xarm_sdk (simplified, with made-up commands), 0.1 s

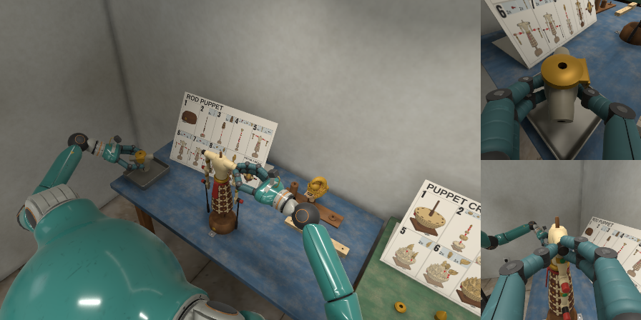R 471 -4 317, 12 99 -2, 99 -12 2, 3, tips 0 -11 145, 12 7 146, -12 10 146. L 458 470 77, 62 -61 -50, -70 -71 -1, 34, tips 0 26 145, 12 -25 146, -12 -24 147. Base. Camera -80 -380 991, 60 41 -69, 60 -80 4
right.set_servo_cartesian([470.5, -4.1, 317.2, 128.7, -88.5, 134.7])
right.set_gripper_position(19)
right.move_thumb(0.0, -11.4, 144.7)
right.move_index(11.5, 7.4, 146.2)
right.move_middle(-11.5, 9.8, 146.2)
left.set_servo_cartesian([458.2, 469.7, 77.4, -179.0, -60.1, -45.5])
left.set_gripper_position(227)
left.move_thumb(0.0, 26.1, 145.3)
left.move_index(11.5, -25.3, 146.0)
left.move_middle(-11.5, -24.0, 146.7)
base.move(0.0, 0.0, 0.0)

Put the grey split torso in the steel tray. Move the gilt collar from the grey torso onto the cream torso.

right.set_servo_cartesian([470.5, -3.8, 317.3, 127.9, -88.6, 135.4])
right.set_gripper_position(0)
right.move_thumb(0.0, 0.9, 138.2)
right.move_index(11.5, -2.5, 141.7)
right.move_middle(-11.5, -2.9, 140.7)
left.set_servo_cartesian([458.1, 469.8, 77.5, -179.0, -60.1, -45.5])
left.set_gripper_position(129)
left.move_thumb(0.0, 10.4, 140.4)
left.move_index(11.5, -13.1, 142.9)
left.move_middle(-11.5, -12.8, 143.9)
base.move(0.0, -0.1, 0.0)
